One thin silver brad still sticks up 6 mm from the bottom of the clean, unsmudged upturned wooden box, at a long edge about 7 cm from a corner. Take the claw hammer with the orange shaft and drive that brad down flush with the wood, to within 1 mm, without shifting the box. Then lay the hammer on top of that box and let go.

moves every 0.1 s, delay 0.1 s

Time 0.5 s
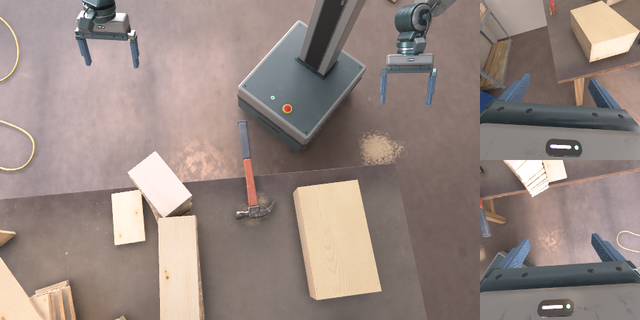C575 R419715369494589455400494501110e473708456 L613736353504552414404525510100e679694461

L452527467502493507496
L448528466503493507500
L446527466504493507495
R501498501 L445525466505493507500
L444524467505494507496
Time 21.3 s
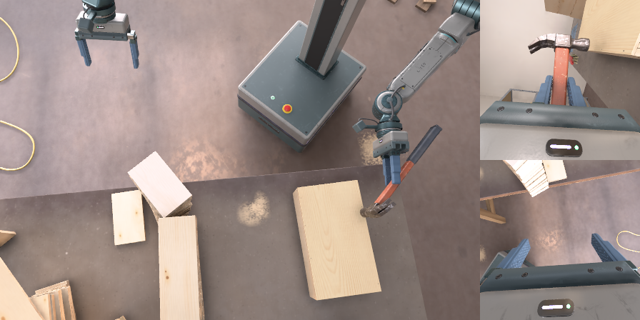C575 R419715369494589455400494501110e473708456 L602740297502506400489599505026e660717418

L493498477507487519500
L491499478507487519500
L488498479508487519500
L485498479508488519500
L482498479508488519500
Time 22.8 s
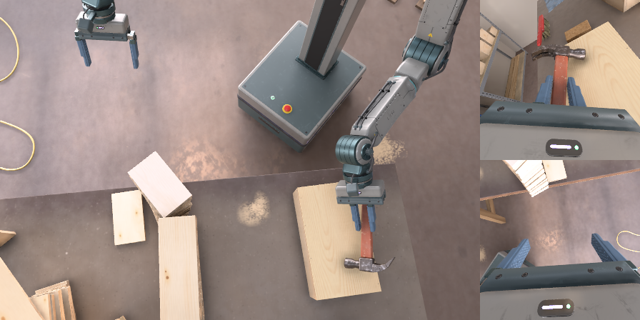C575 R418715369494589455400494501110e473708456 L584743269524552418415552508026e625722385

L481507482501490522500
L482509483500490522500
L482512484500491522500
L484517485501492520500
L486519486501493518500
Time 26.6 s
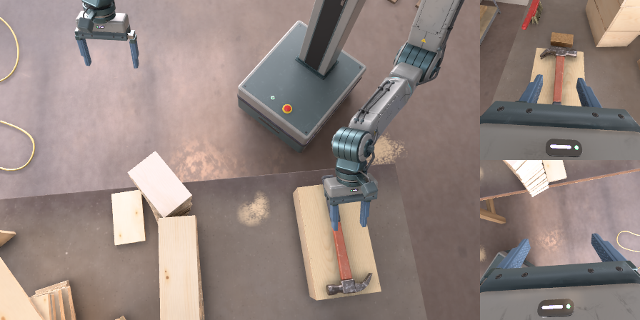C575 R418715369495589455400494501110e473708456 L569729270511565425401500486060e618719378

hold
hold
hold
hold
hold
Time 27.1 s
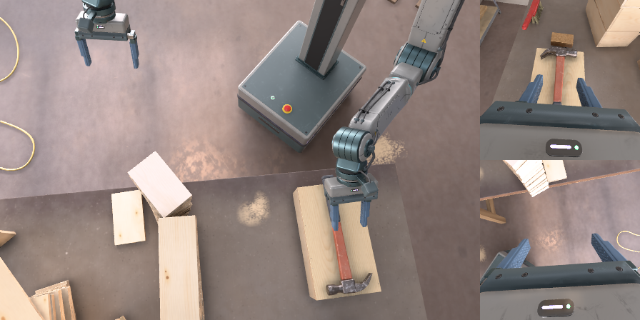C575 R419715369495589455400494501110e473708456 L569729270511565425401500486060e618719378

hold
hold
hold
hold
hold
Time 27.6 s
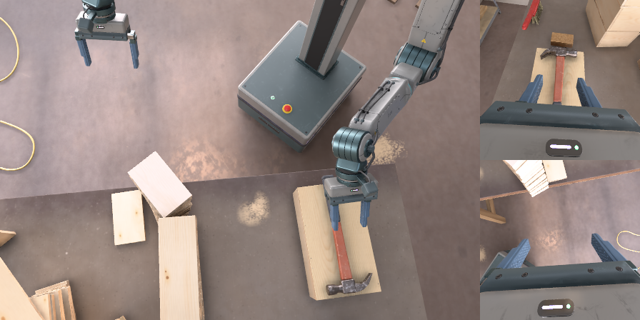C575 R419715369495589455400494501110e473708456 L569729270511565425401500486060e618719378

done
